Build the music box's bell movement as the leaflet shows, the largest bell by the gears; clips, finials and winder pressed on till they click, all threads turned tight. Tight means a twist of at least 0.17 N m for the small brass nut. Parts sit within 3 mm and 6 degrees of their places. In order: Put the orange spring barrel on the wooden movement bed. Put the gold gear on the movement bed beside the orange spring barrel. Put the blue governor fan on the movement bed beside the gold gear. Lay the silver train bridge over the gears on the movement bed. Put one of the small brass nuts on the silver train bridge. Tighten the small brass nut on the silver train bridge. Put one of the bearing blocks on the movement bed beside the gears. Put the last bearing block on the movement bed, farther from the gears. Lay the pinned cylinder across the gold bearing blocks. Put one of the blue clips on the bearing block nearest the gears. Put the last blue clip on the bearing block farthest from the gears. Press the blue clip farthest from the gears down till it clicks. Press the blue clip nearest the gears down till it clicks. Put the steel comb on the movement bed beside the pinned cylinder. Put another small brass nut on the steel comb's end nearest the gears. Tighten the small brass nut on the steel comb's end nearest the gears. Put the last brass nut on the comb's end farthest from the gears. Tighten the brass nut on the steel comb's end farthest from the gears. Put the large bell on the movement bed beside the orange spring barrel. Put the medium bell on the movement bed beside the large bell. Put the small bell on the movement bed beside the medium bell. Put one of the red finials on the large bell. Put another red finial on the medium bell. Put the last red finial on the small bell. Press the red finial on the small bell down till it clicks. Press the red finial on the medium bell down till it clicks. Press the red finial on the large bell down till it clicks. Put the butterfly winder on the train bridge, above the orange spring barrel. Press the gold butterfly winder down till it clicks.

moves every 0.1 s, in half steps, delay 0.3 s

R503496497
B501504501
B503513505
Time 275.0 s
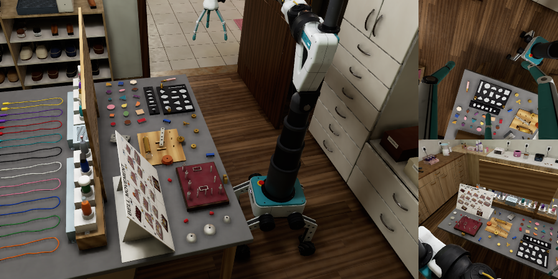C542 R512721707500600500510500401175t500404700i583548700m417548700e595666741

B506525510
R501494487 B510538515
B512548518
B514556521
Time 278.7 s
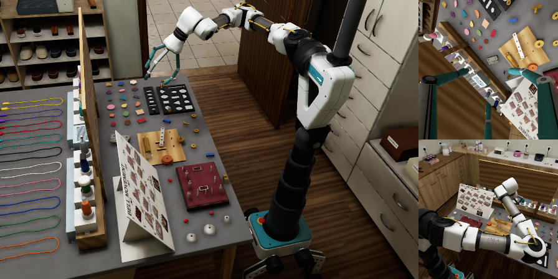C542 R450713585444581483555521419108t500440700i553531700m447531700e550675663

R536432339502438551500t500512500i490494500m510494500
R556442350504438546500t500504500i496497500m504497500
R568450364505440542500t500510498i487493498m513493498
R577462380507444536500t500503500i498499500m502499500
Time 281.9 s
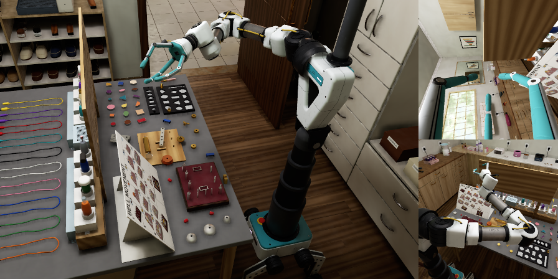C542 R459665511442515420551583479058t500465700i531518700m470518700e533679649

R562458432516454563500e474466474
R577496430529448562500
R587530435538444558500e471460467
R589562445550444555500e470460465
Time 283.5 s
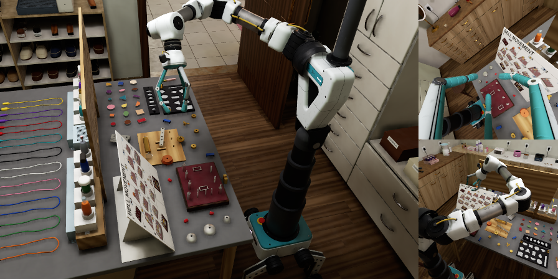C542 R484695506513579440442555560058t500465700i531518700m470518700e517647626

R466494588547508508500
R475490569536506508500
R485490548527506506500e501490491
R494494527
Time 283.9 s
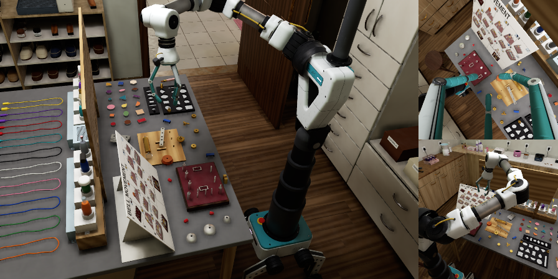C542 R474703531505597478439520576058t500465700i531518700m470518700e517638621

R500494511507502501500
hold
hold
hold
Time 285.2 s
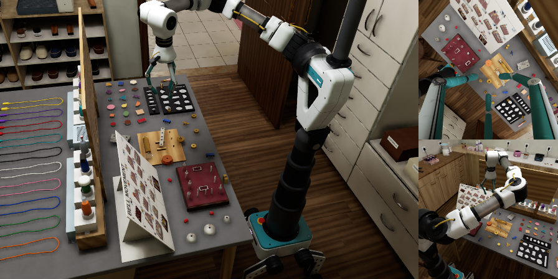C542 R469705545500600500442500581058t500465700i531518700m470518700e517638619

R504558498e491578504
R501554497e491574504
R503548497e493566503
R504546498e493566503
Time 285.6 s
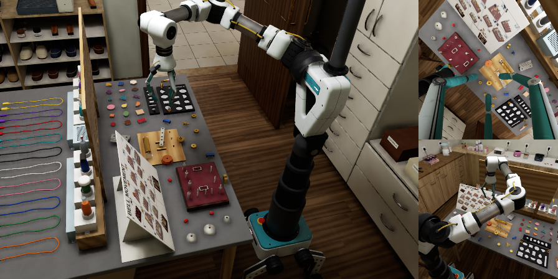C542 R469713545500600500442500581058t500465700i531518700m470518700e515650620

R504552498e491570504
R504548498e491566504
R501544497e493558503
R502544499e493558503
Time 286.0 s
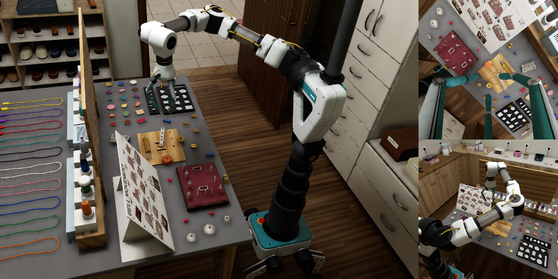C542 R468723545500600500442500581058t500465700i531518700m470518700e514662620

R504550498e491566504
R502554499e488572503
R502552499501500497500e488572503
R503552497e486572504
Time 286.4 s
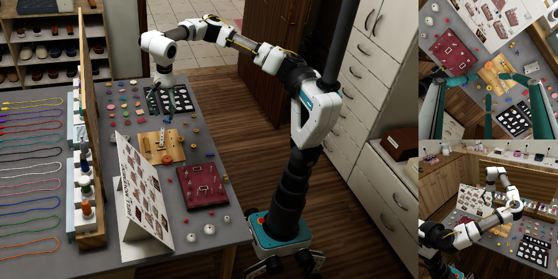C542 R468732545500600500442500581058t500465700i531518700m470518700e512672621

R503552497e486574504
R503558497e485578506
R502558499e485578506
R502554499e485572506
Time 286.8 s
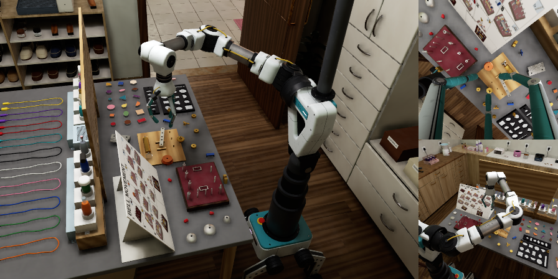C542 R468742545501600500442501581058t500465700i531518700m470518700e510684621

R502548499e485568506
R504550498e485572506
R504546498e485566506
R504546498e484568504
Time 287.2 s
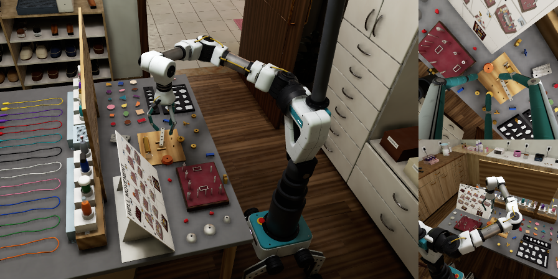C542 R468752545501600500442500581058t500465700i531518700m470518700e507697622

R504544498e484564504
R501544497e484566504
R502540499e484562504
R504538498e484564504
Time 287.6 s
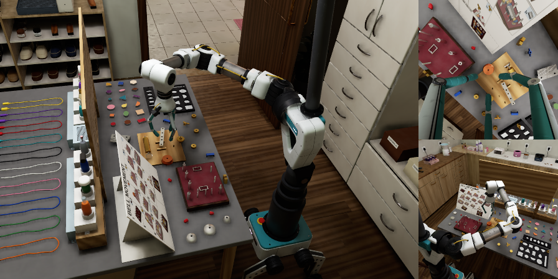C542 R468760545501600500442500581058t500465700i531518700m470518700e505708622

R504538500e484564504
R504532498501500502500e484562504
R504524498e484558503
R506514498e485548500
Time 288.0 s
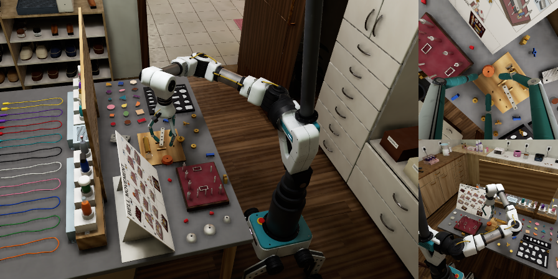C542 R468768545501600500442501581058t500465700i531518700m470518700e502719623

R504504498e489534500
R504498498500500500500
hold
hold
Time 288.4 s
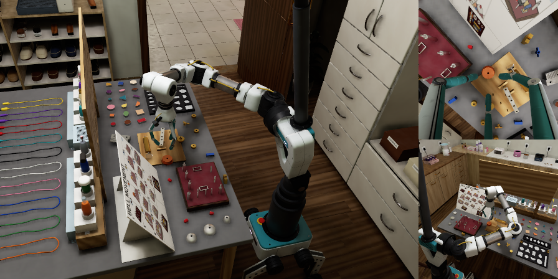C542 R468772545500600500442500581058t500465700i531518700m470518700e499729623

hold
R504504498
R504516498e507500510
R504536498e509500516
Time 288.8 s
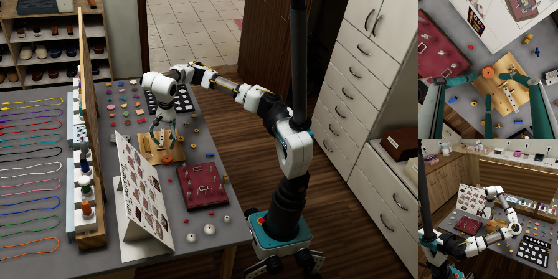C542 R469772545500600500442500581058t500465700i531518700m470518700e498730622

R501560497e510510519
R501580497
R501576497
R504560498
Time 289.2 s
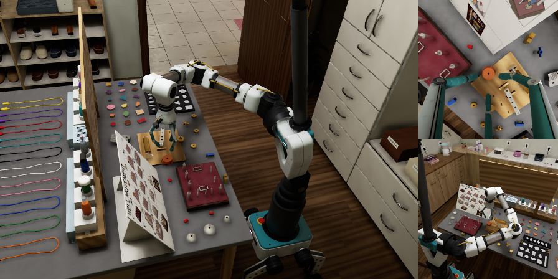C542 R469776545500600500442500581058t500465700i531518700m470518700e499730623

R504534498
hold
hold
hold
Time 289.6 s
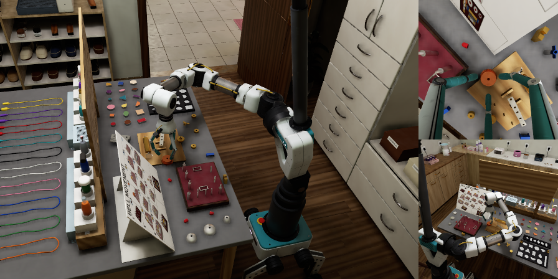C542 R469788545500600500442500581058t500465700i531518700m470518700e500734625

hold
R502514499
R502530499
R502538499
R502536499499500503500
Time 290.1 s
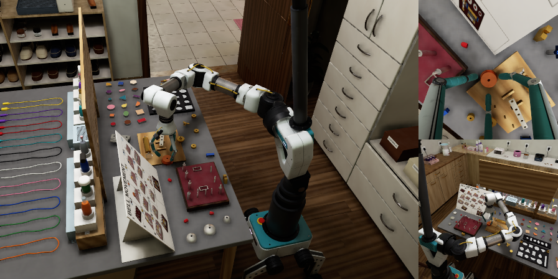C542 R469790545500600500442500581058t500465700i531518700m470518700e500735626

R502522499
hold
hold
hold
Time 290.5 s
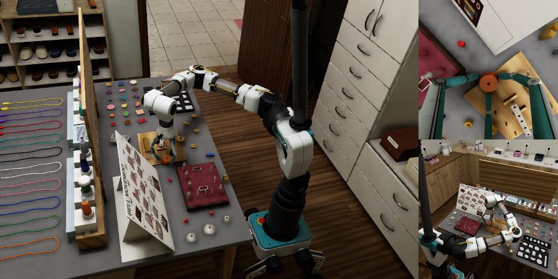C542 R469795545500600500442500581058t500465700i531518700m470518700e500737626

hold
Rt500506500i495497500m505497500
Rt500511500i490494500m509494500
Rt500505499i494497499m506496499
Rt500501500i499499500m501499500
Rt500505499i495497499m505497499
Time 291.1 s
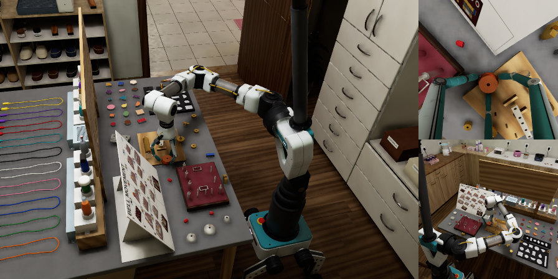C542 R469797545499600500442500581056t500466700i530517700m470517700e501738627

Rt500512497i486492496m514492496
Rt500518495i479488493m521488493
Rt500517495i478487492m522487492
Ri479487493
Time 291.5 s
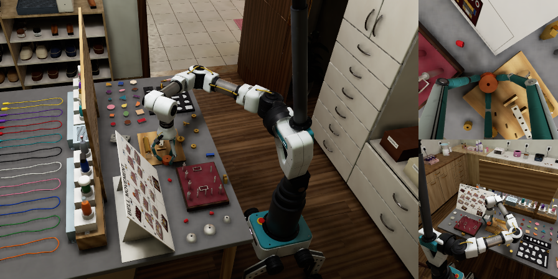C542 R469797545499600500442500581044t500472699i525514700m475514700e501738627

hold
hold
R503476497
R506454493500498500500
R519430472500490500500
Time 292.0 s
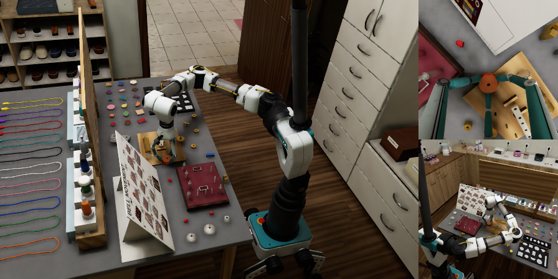C542 R469797545499600500442500581040t500475699i523514699m477514699e501738627

R535420450500482500500
R552420423502472499500e470460441
R562424406502468499500e470442430
R567432397502464499500e471440421
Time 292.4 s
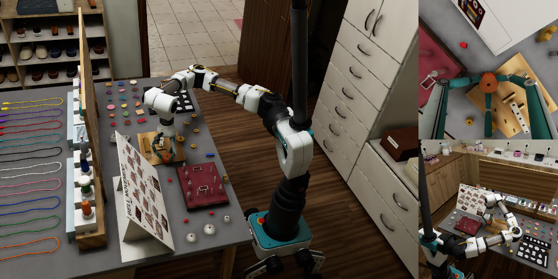C542 R469791544499600500440500580040t500475699i523514699m477514699e500736625

R572440393500462500500e475436417
R573452391500460500500e479442415
R576464387500460500500e481450404
R578480386499460498500
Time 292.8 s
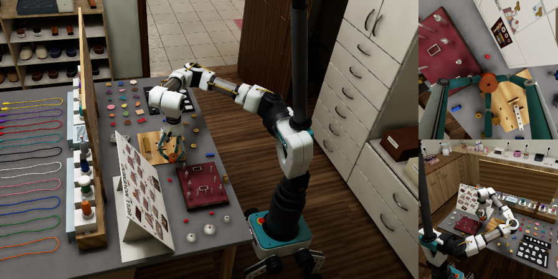C542 R479778529500600500427500568040t500475699i523514699m477514699e494727613

R578494386499460498500
R574504388499460498500
R570510394500462500500
R555520420500470500500
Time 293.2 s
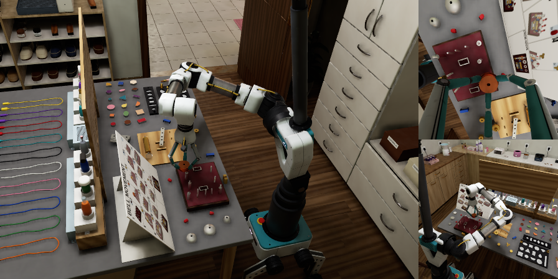C542 R491772510500600501413499549040t500475699i523514699m477514699e491717596

R535526450498482501500m522488493
R517520478
hold
hold
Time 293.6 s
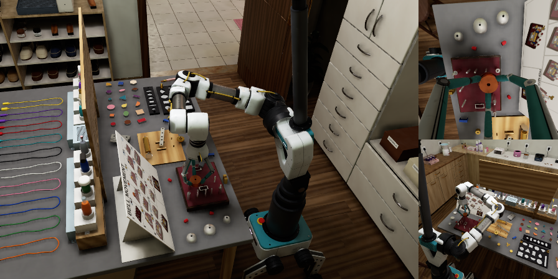C542 R503774492500600501404500528040t500475699i523514699m477514699e489717577

hold
hold
R504500498
R506504499500498500500
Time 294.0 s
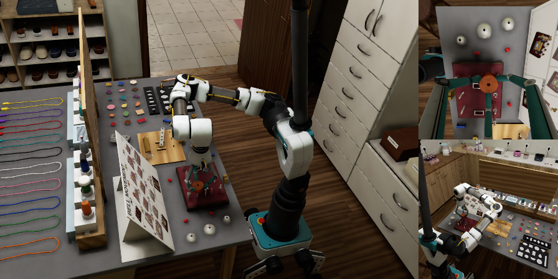C542 R505776489500600500403500525040t500475699i523514699m477514699e488719575

R506508499499498503500
R504510500
R502510499
R502512499
R504512498
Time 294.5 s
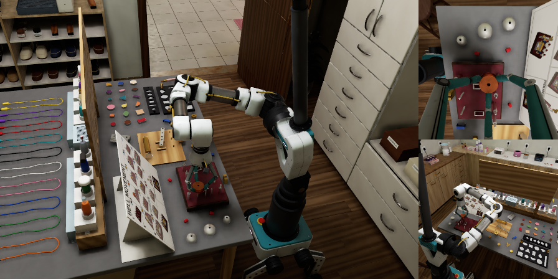C542 R505777489500600500403500524040t500475699i523514699m477514699e488719575

R504510498
R504510498
R503510497
R503510497e499504503
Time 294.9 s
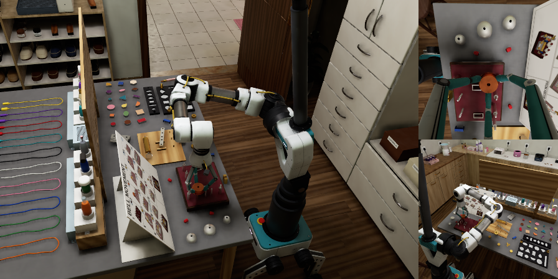C542 R505780489499600499403499524040t500475699i523514699m477514699e488720575

R503510497e499504503
R504510498e500504504
R504512498
R504512498
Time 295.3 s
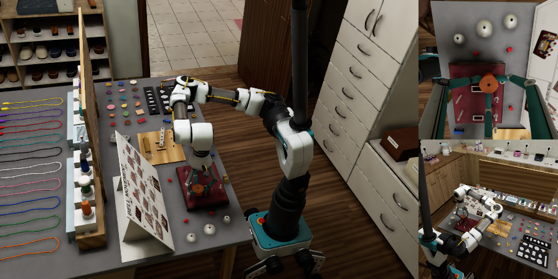C542 R505782489499600499403499524040t500475698i523514699m477514699e488721575

R504512498
R502512499
R504512498
R504510498
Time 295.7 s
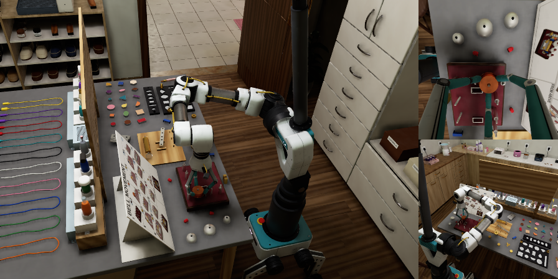C542 R505784489499600499403499524040t500475698i523514699m477514699e488722576

R504510498
R504510498
R504512498
R502512499
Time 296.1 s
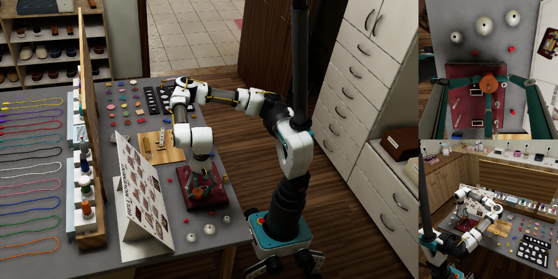C542 R505787489499600499403499524040t500475698i523514699m477514699e488723576

R501512497
R503510497
R504510498
R504508498
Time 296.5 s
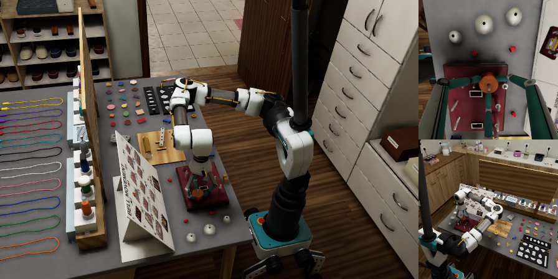C542 R505789489499600499403499524040t500475698i523514699m477514699e487724576

Rt500514497i479487493m522488493
hold
hold
Rt500507498i489493497m512494497
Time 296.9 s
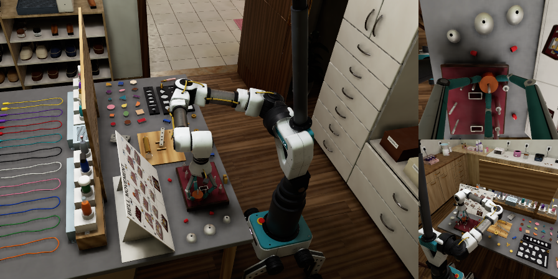C542 R505791489499600499403499524040t500475698i523514699m477514699e487725576

Rt500500499i500500501m500499500
Rt500499500i501500500m499500500
Rt500498500i501500500m499501500
R502500499t500498500i501501499m499501500
Rt500497500i502501500m498501500
Rt500497500i503502500m497502500
Rt500497500m498501500
Rt500497501i502501500
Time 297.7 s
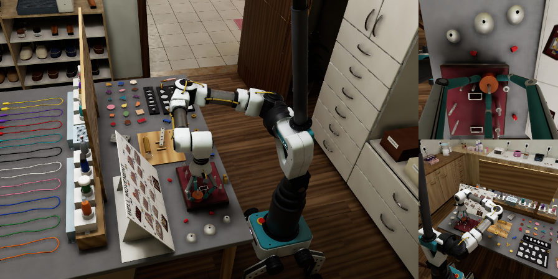C542 R505792489499600499403499524045t500472698i525515699m474516700e487726576

hold
R502494499t500498501i501500500m499500500
R504484498
R504478498
R504474498
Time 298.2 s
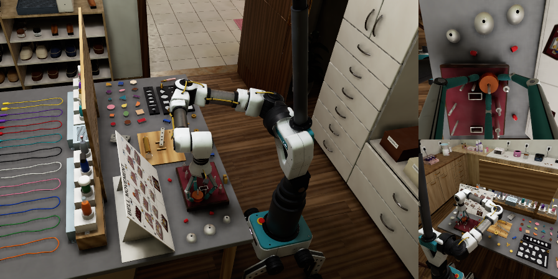C542 R505792489499600499403499524052t500468699i528517699m472517700e487726576

R501480497
hold
R502494499
hold
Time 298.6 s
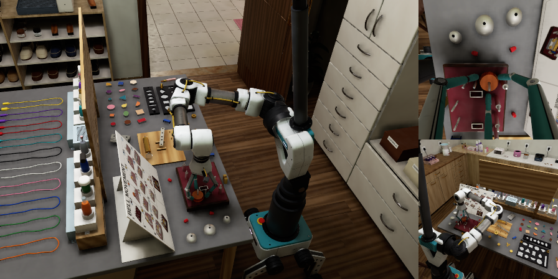C542 R505789489499600499403499524053t500467700i528517699m471517700e487724576

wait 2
R502480504500502500500t500503500i498498500m502498500
R499462513500504500500t500509500i493496500m507495500
R489452546500512500500t500512500i490494500m510494500
R482454580502518499500t500511500i490494500m511494500
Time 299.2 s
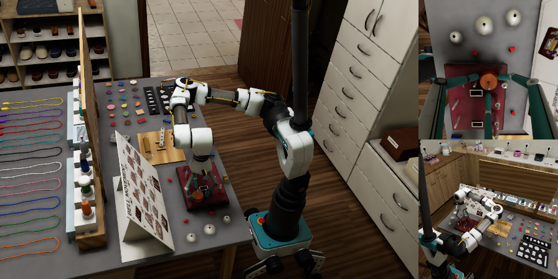C542 R505788489499600499403499524053t500467700i528517699m471517700e487724576

R473458609502524499500t500505499i495497499m506497499
R471460621502528499500t500502500i499499500m501499500e520490624
R470464624500528500500t500503499i498499499m503499499e528494627
R471468625502530499500t500508498i490494497m510494497e535498628
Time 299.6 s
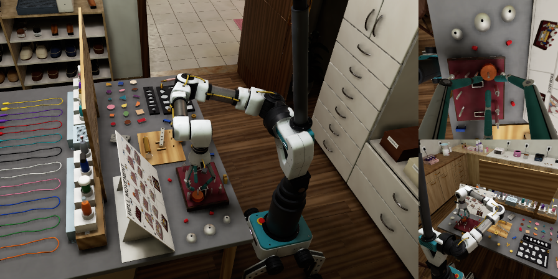C542 R503781496499600499405499530031t500479700i519511699m481511700e488721583

R469474626501528497500t500501500i499499500m502499500e543504625
R469480626502530499500t500505499i493496498m507496498
R470490628502530499500t500495501i505503502m495503502
R469498626502530499500t500497501
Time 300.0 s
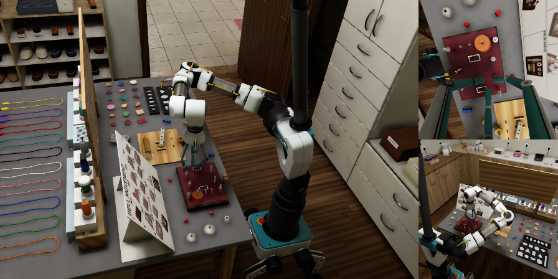C542 R498775517499600499411500545020t500484698i514508698m486508698e492720605

R469508626502530499500
R469514626502528499500
R469520626502528499500
R469524626502528499500e581526594
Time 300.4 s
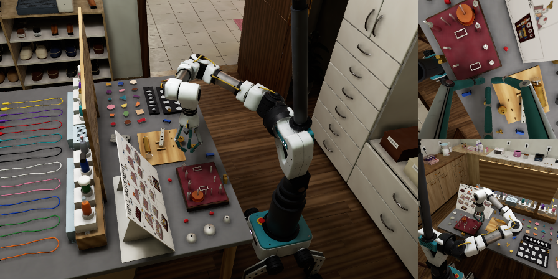C542 R492773540500600499420500560020t500483699i514508699m486508699e502722626

R471528621502528499500
R475530609503526501500
R483536577503518501500
R491540541
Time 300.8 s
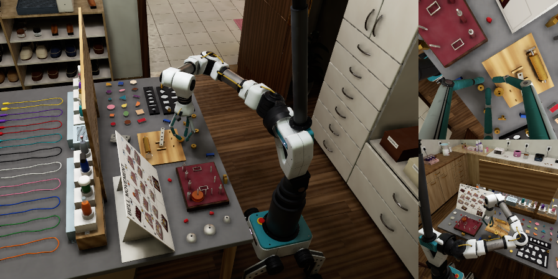C542 R487776559500600499430501572023t500482700i516509699m485509699e514727643

R497528514
hold
R504502498
R504498498500502500500
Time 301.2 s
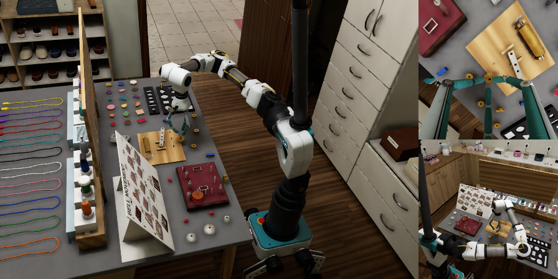C542 R482782577501600500441501581023t500482700i516509699m485509699e524731653

hold
hold
hold
R501514497
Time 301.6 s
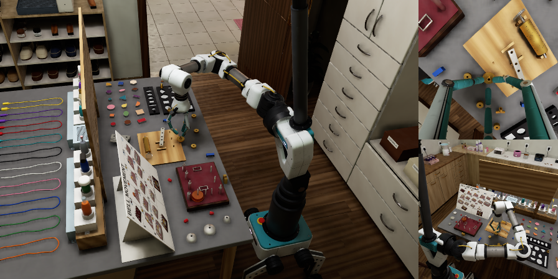C542 R482785578500600500441500581023t500482700i516509699m485509699e525732653

R499532498
R501540497
R502536499
R504522498
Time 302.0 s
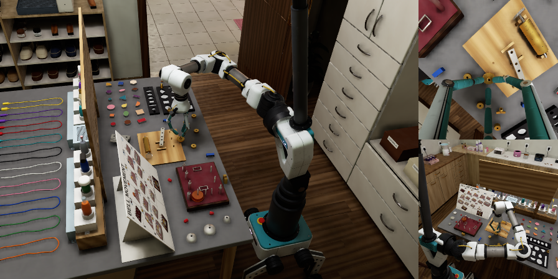C542 R482786578501600500442500582023t500482700i516509699m485509699e525732653

hold
hold
hold
Rt500503500i498499500m502499500
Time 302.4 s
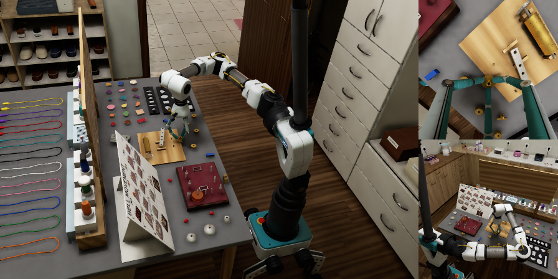C542 R482792578501600500442500581023t500482700i516509699m485509699e525734654

Rt500505500i496498500m504498500
Rt500505500
Rt500505500i496498500m504498500
Ri497498500m504498500
Rt500501500i499499500m501499500
Rt500505498i494496498m507496498
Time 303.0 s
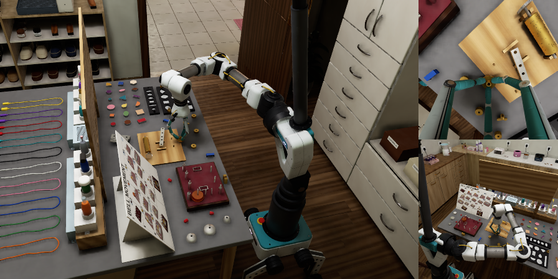C542 R482792578501600500442500581015t500486700i513507699m488507699e525734654

Rt500510496i488493495m512493495
Rt500506498i493496497m507496497
Rt500506498i492496497m508495497
Rt500507498i490494496m509495496
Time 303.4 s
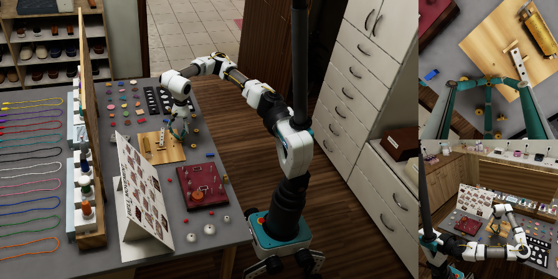C542 R482792578501600500442500581009t500490699i510506699m491506699e525734654

Ri489494495m510494495
Rt500508497i488493495m511495495
hold
Rm511495496
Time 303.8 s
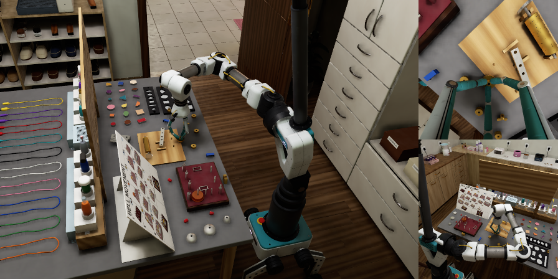C542 R482792578501600500442500581008t500491699i510506699m491505699e525734654

R504490494501498502500t500508497i487493495m512494496
R505476487501496502500
R515466463501492502500t500509497i487492494m513494495
R525466431500484500500
